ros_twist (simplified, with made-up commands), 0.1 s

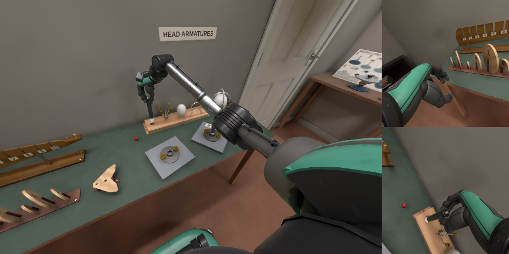R 691 -114 197, 1 -1 -100, 85 53 1, 13, tips 16 32 124, 24 61 125, 6 59 125, -9 40 58, -21 41 53. L 280 577 102, 40 -3 -92, -67 -69 -27, 35, tips 15 -22 124, 24 -72 125, 6 -72 126, -10 -40 66, -22 -39 60. Base. Head -27 38. Camera 128 -39 547, 62 -36 -69, -45 -89 5

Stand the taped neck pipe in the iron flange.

right_twist: {linear: {x: -0.131, y: -0.010, z: 0.053}, angular: {x: 0.00, y: 0.00, z: 0.75}}
right_gripper: {position: 0.000}
right_thumb: {thumb_x: 0.000, thumb_y: 0.000, thumb_z: 0.000}
right_index: {index_x: 0.000, index_y: 0.000, index_z: 0.000}
right_middle: {middle_x: 0.000, middle_y: 0.000, middle_z: 0.000}
right_ring: {ring_x: -0.009, ring_y: 0.005, ring_z: -0.010}
right_little: {little_x: 0.000, little_y: 0.000, little_z: 0.000}
left_twist: {linear: {x: 0.000, y: 0.000, z: 0.000}, angular: {x: 0.00, y: 0.00, z: 0.00}}
left_gripper: {position: 0.035}
left_thumb: {thumb_x: 0.000, thumb_y: 0.000, thumb_z: 0.000}
left_index: {index_x: 0.000, index_y: 0.000, index_z: 0.000}
left_middle: {middle_x: 0.000, middle_y: 0.000, middle_z: 0.000}
left_ring: {ring_x: 0.000, ring_y: 0.000, ring_z: 0.000}
left_little: {little_x: 0.000, little_y: 0.000, little_z: 0.000}
cmd_vel: {linear: {x: 0.000, y: 0.000}, angular: {z: 0.00}}
head: {pan: 0.00, tilt: 0.00}
